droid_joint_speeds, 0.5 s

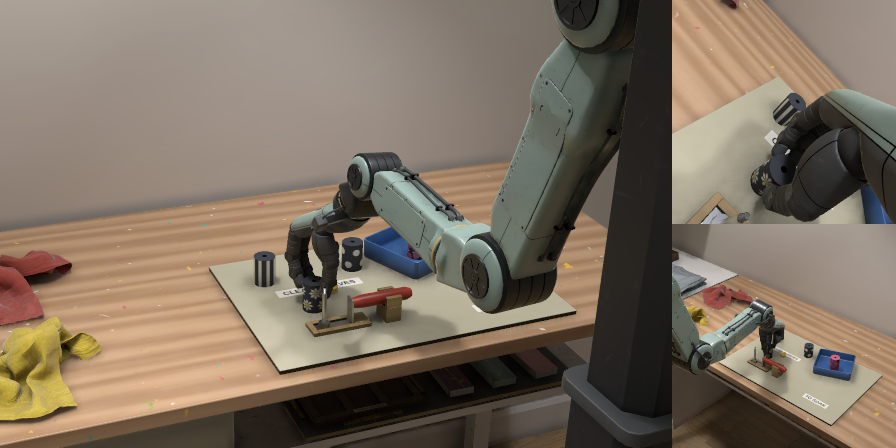R joints -3 15 81 7 -59 -12, 679 78 57, 0 0 -100, 97 24 0, 33, tips 20 29 149, 31 80 150, 8 80 150, -13 49 80. Torso joints 758. Base. Camera -833 725 933, 83 -37 -42, -40 -92 2

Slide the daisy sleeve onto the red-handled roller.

[0.00, 0.00, 0.03, 0.00, -0.03, 0.00, 0.88, 0.004, 0.040, -0.012, -0.002, -0.017, -0.006, 0.000, -0.016, -0.007, 0.000, 0.001, -0.007, 0.000, 0.000, 0.000, 0.000]
